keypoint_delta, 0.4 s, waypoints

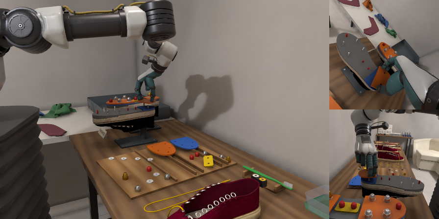R -81 228 1150, 0 100 0, -76 0 65, 53, tips 14 15 125, 23 81 125, 6 84 125, -10 43 56, -22 41 51. Base. Camera 418, 0 24 97, 100 1 0

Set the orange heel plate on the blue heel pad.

R496500506490500510512500490t503524495i499488499m499487497r500500500l501499500 B495498500
